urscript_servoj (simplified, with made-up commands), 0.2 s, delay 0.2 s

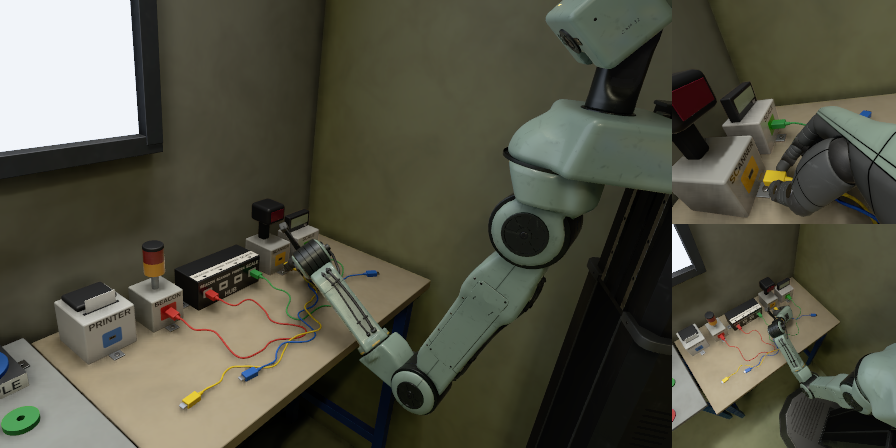R joints 25 12 113 -43 -83 102, 552 -385 39, 62 -40 -67, -53 -85 1, 3, tips 20 39 148, 21 70 150, 8 52 79, -13 49 71. Torso joints 511. Base. Camera 283 722 666, 14 -91 -40, -98 -19 10
servoj([0.4445, 0.2093, 1.9645, -0.7425, -1.4453, 1.7788])
rq_move(248)
set_thumb([0.020, 0.039, 0.148])
set_index([0.021, 0.070, 0.150])
set_middle([0.008, 0.052, 0.079])
set_ring([-0.013, 0.049, 0.071])
set_torso([0.511])
set_base([0.000, 0.000, 0.0000])

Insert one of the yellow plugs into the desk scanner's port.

servoj([0.4609, 0.2136, 1.9902, -0.7057, -1.4376, 1.7346])
rq_move(255)
set_thumb([0.022, 0.056, 0.143])
set_index([0.024, 0.054, 0.144])
set_middle([0.008, 0.053, 0.077])
set_ring([-0.013, 0.052, 0.067])
